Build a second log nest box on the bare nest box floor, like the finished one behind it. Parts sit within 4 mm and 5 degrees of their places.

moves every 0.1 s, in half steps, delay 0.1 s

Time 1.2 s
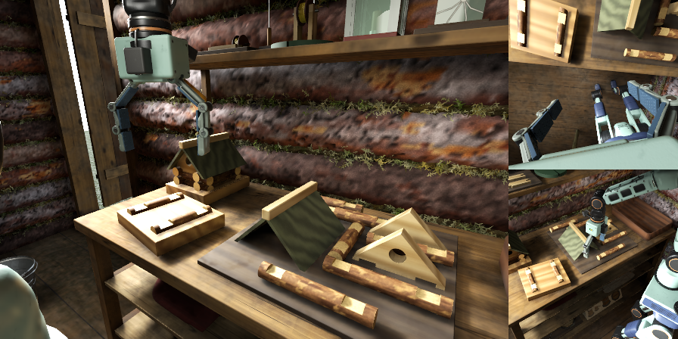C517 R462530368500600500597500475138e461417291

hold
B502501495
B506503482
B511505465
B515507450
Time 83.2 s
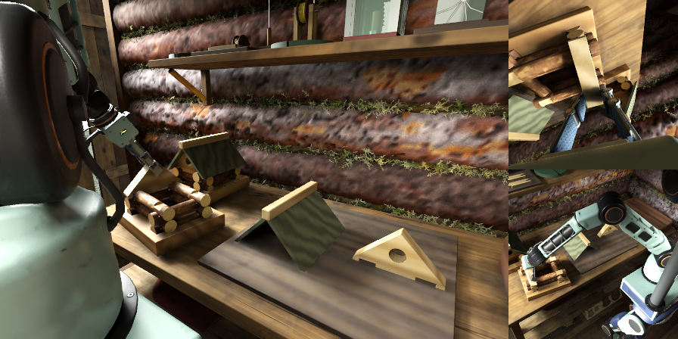C517 R425558445537581546429493570031e431449351

R496504504493500493500
R497504503497500494500
R499504499
R500504500
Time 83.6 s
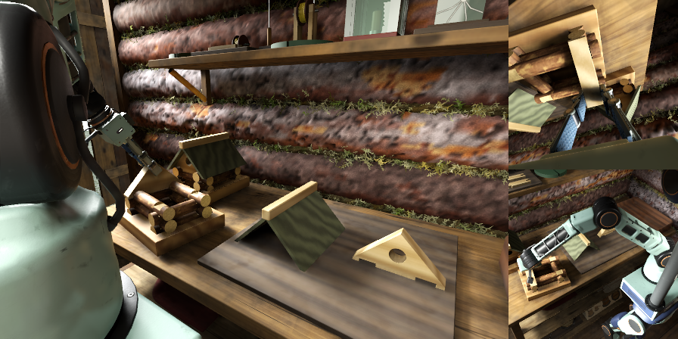C517 R424559446541581542429500570031e430452353

hold
hold
R500506500499500501513
hold
hold
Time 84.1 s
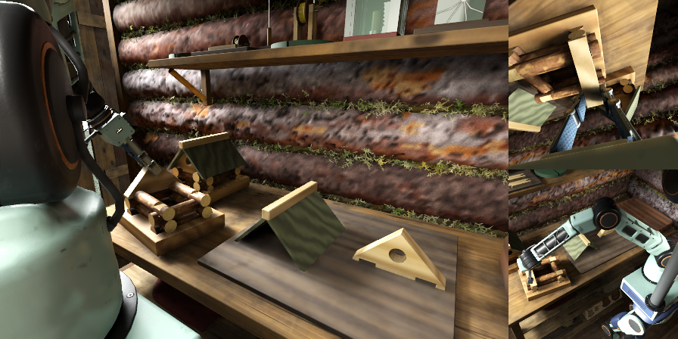C517 R425559446541581542429500570031e430452353

hold
hold
hold
R501498501500500500500
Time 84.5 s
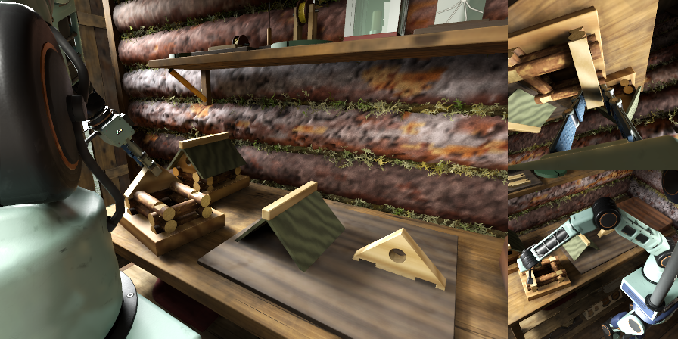C517 R424560446541581542429500570044e430452354

R501498499
R500492500
R500476500
R503454500
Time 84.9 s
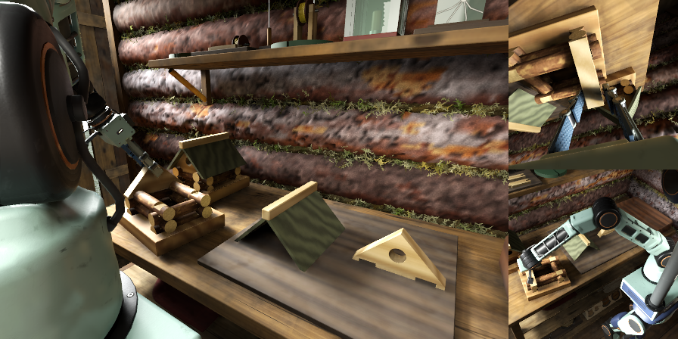C517 R425558446541581542429500570044e431451353

R506438500500502503500
R517434499502508507500
R537438496502516515500
R558450488504524522500
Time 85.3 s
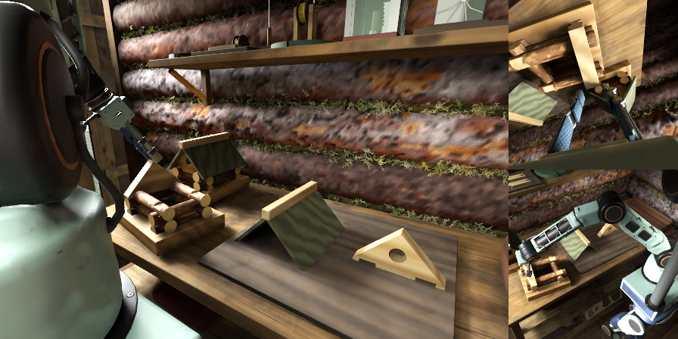C517 R427545446539582541432496573044e437443348

R577466476504528522500
R589484465501528523500
R593494461501528523500
R597500457499528521500
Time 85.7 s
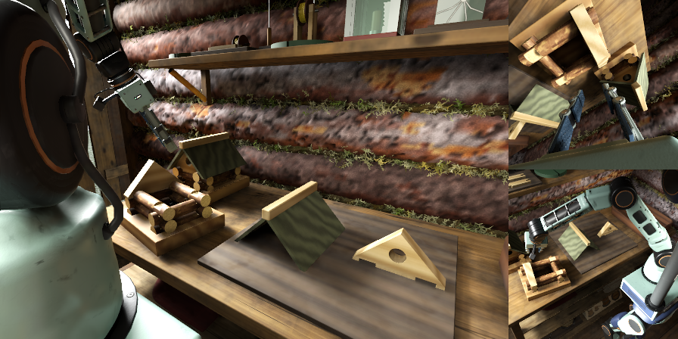C517 R445539440532588536450484585044e450434341

R597504454498528520500
R596508455498528517500
R596510455496528516500
R596512455496526516500
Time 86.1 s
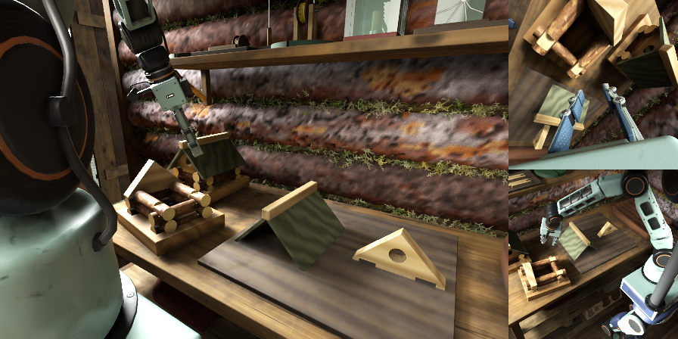C517 R468540428525593528475478594044e461429335

R597514454496526516500
R596514452496528516500
R594514454495528514500
R596516452496526513500
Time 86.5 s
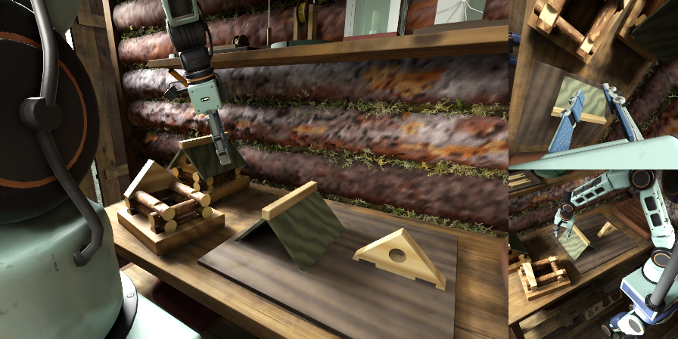C517 R490543418518596521497479598044e471427330

R594516454495524512500
R596516452495526512500e537504496
R596518452495526512500
R594518454495524512500
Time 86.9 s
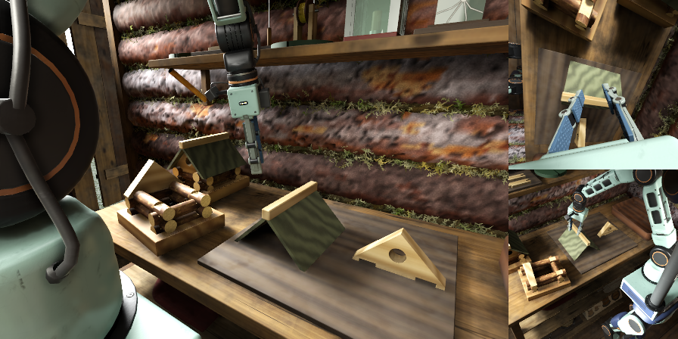C517 R508547408514598516516482597044e480427329

R594518454493524510500
R594518454493524510500
R594518454493524507500
R597520451493524507500
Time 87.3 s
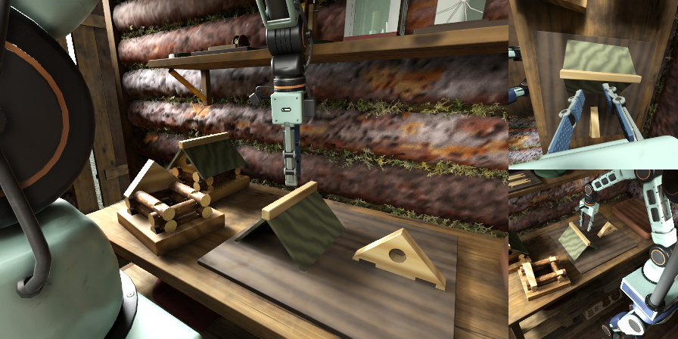C517 R529551398507599509535489593044e491431328

R594520454493522507500
R596522452495522506500
R594522454495520506500
R592522454495516506500
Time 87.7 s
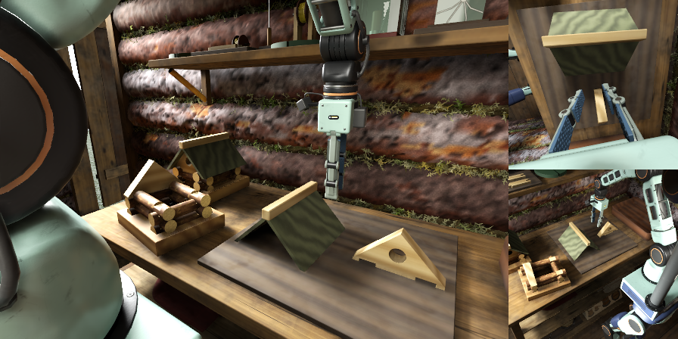C517 R550555387503600504551495586044e502437329

R590522455494514503500
R579522461497510500500
R568522468500506500500
R554522474
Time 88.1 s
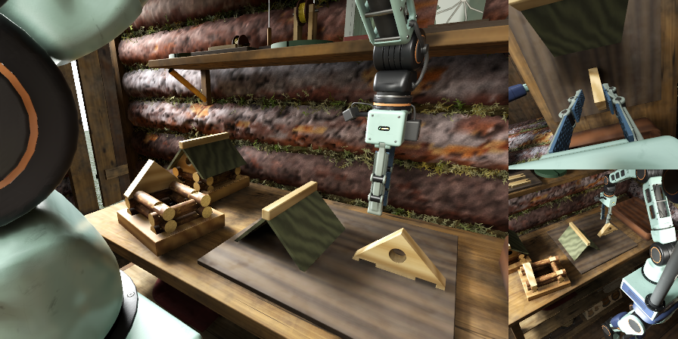C517 R570561377500600501559499581044e513444328

R539520481
R522514491499500499500
R511510497
R506506500
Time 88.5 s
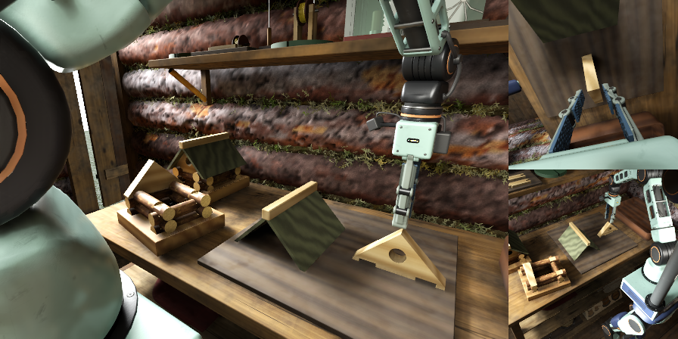C517 R575564374500600500559500581044e517448328

hold
hold
hold
R499506499
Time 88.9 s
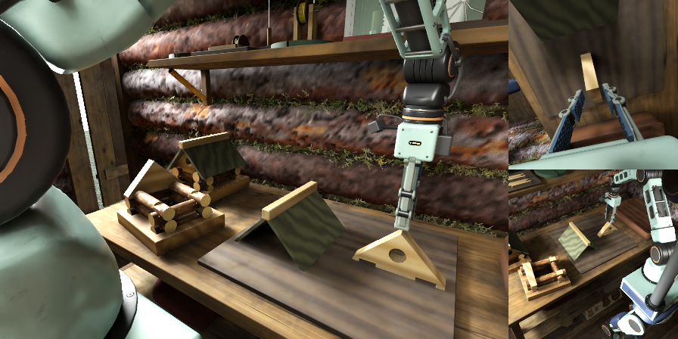C517 R576565374500600500559500581044e517448328

R497512497e496502507
R497514497500502500500
R497516500
R500526500
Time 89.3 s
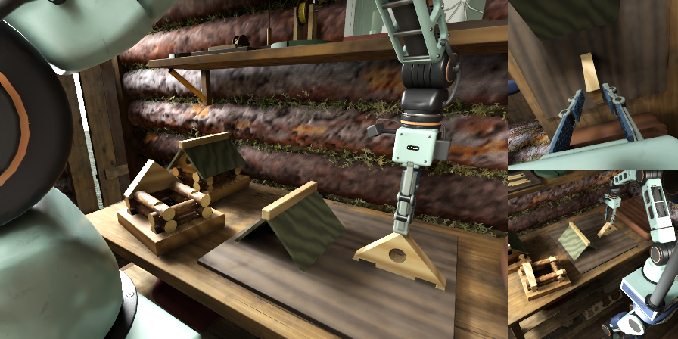C517 R575567374500600500560500580044e517449329

R500538500
R500540500
R500534500
R500524500
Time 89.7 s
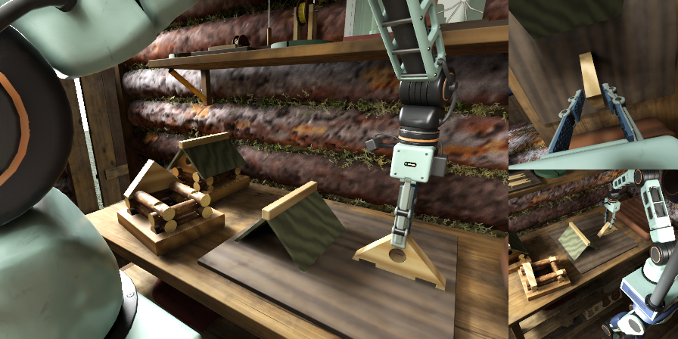C517 R575576374500600500559500580044e519453331

R500518500
R500512500
R500506500
hold
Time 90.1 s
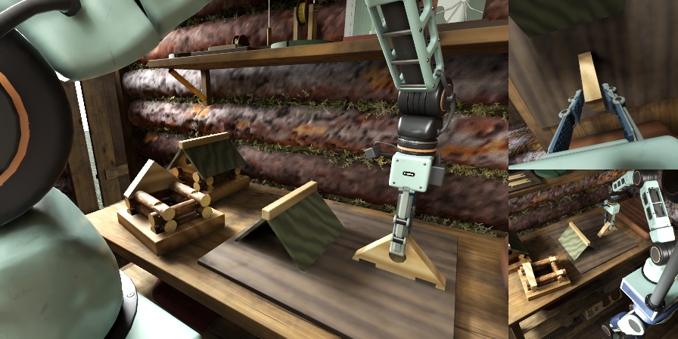C517 R575578374500600500559500580044e520454331

hold
R500500500500500500460
R500500500500500500460
R500500500500500500460
R500500500500500500466
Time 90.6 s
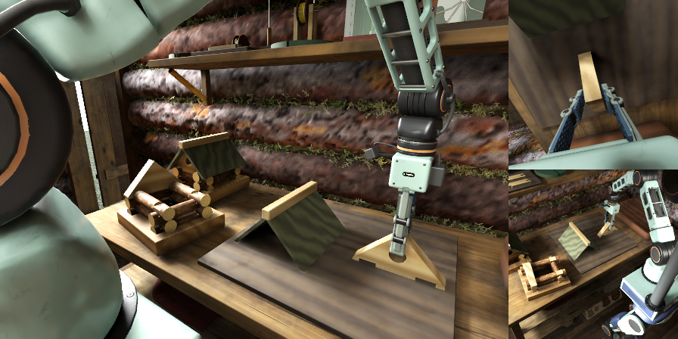C517 R575578374500600500559500580031e520454331

hold
hold
R500498500
R497484500
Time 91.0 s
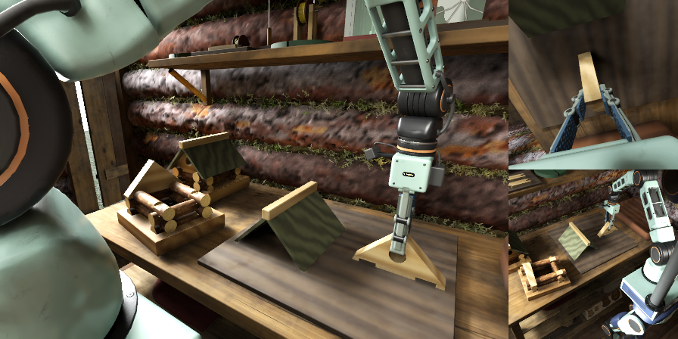C517 R575578374500600500559500580031e520454331

R493466502
R482448505500504500500
R471436511500510500500
R450430519500520500500
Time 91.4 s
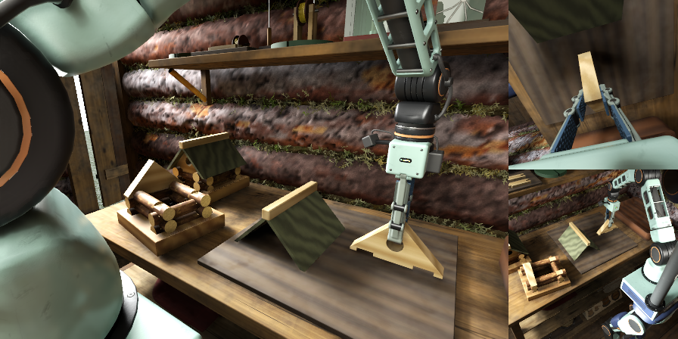C517 R572568375501600501562499578031e515447330

R433432522500530500500
R423436527500536500500
R422440529500538500500
R422448529500538500500
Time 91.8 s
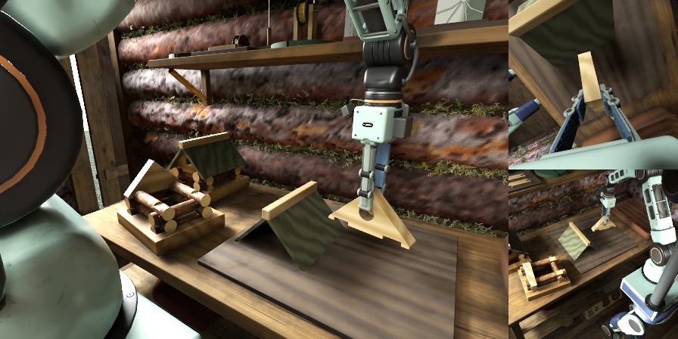C517 R556554381502600501580498560031e501436329

R422456529500536500500
R423462527499536499500
R421466530499538499500
R421472530499538499500
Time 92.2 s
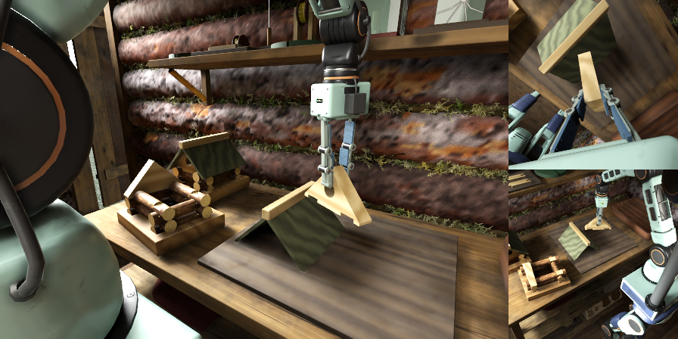C517 R539545387504600500594497535031e488430329

R419478529499536499500
R421482530499536499500
R418486530499538499500
R418492530497538497500
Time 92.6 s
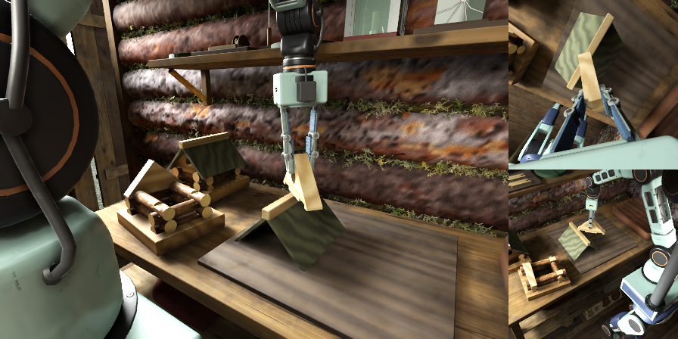C517 R521541394505600498600495507031e478428330

R418496530498538496500
R415498533498538496500e451502518
R415500533498536496500
R412504533498536496500
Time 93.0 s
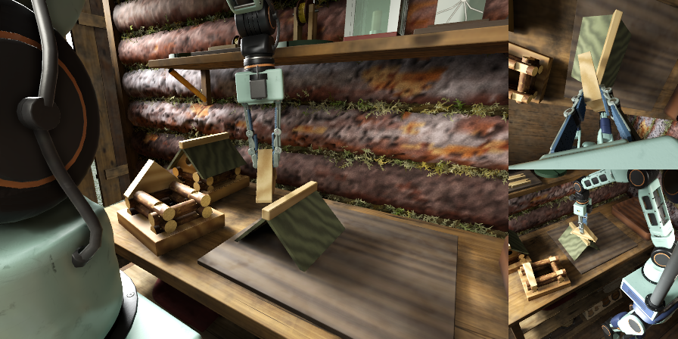C517 R503541401508600495597491479031e468428334

R415506533500536494500
R412506533500538494500
R408510535498538496500
R402514538500536494500
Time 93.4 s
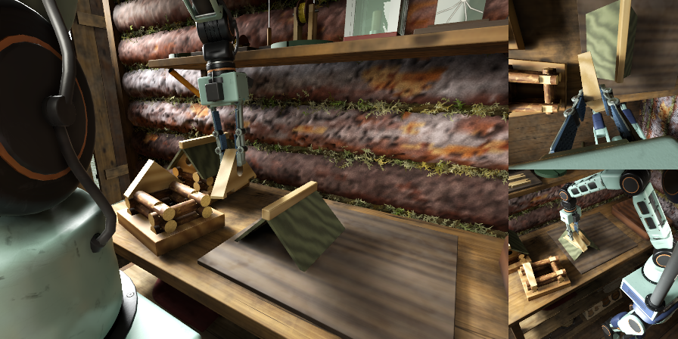C517 R483543409510599491587487453031e459431339

R402516538500534494500
R405516535500532494500
R411518535501526496500
R421520530500518497500
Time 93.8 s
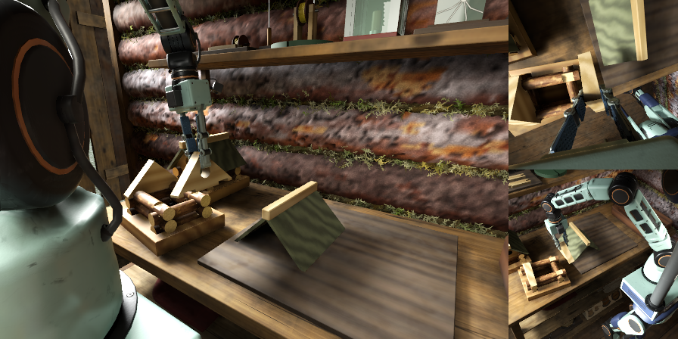C517 R462546417513598489573483434031e448438346

R434520524501510499500
R453520519
R467516513501502501500
R483512506
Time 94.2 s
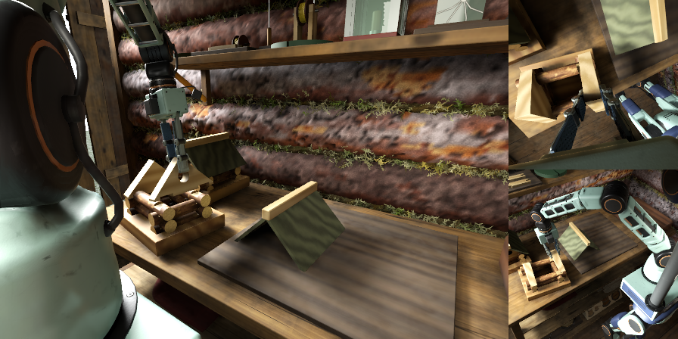C517 R451551421513598488570482430031e443443350

R494508503
R499504501500500500500
hold
R500500500
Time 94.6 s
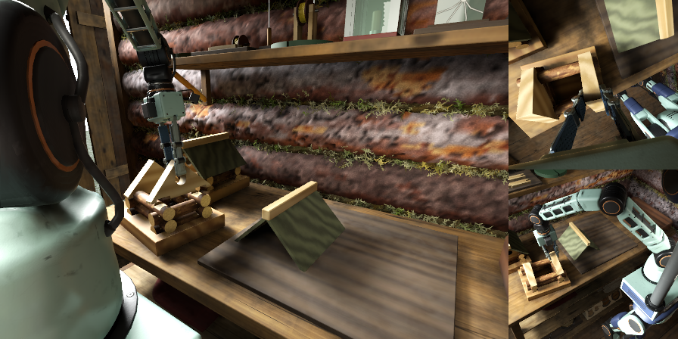C517 R450552422513598488569482430031e443444351

hold
hold
R500506500
R501514499
R501518499499498499500
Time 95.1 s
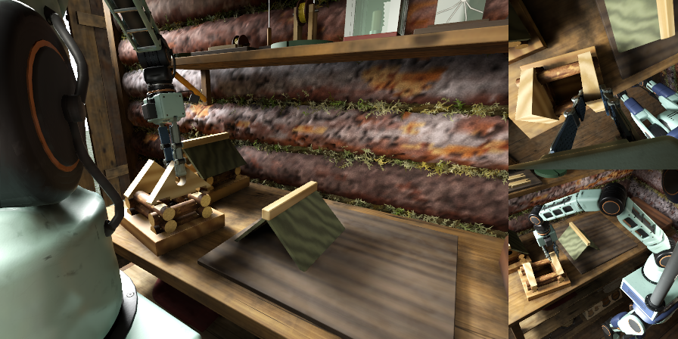C517 R450554422513598488569482430031e443445352

R500516500
R500514500500500500500
R500512500
R499506501
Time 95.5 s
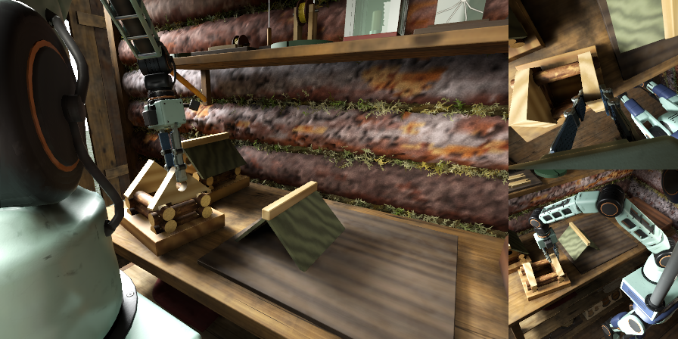C517 R450557422513598488570482431031e442446353

R497502503
R497500503501500501500
R499500501503500503500
R503500497507500507500
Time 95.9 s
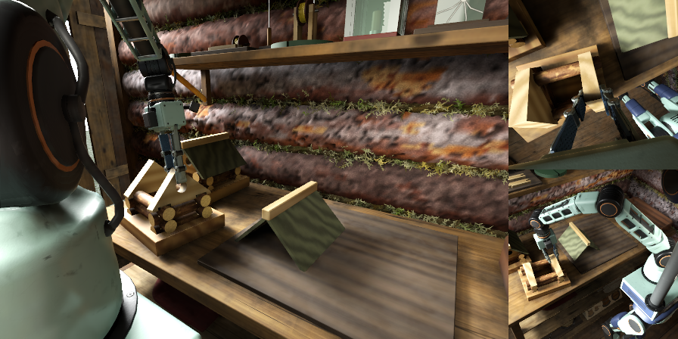C517 R450558422512599489570484430031e442446353

R507500493513500512500
R510500493513500515500
R510502493510500512500
R507504495507500507500
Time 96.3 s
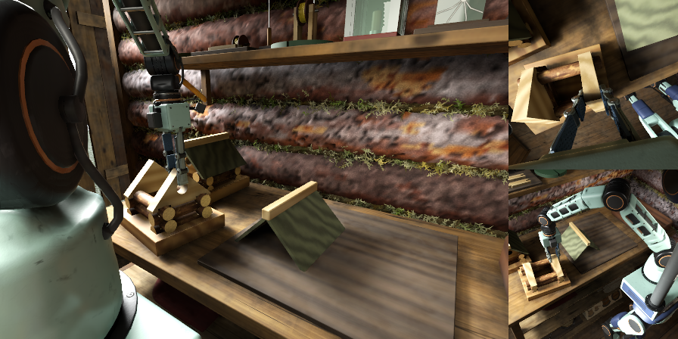C517 R452558421503600498571497430031e448440348

R503504497504500504500
hold
R500502500
hold
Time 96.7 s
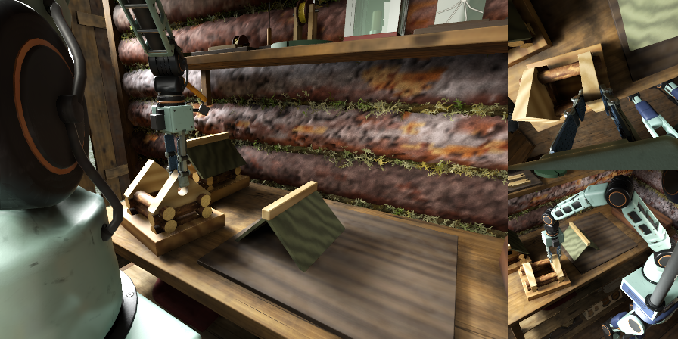C517 R452559420501600500571499430031e449439348

hold
R500504500500500500510
R500504500500500500507
hold
hold
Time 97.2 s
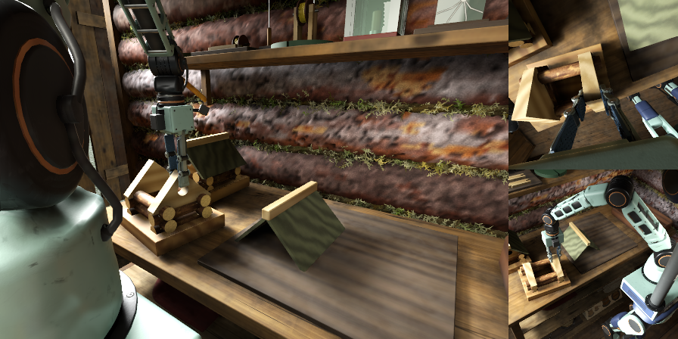C517 R452559420501600500571499430033e449439348

R500502500
hold
R501490501
R504476504
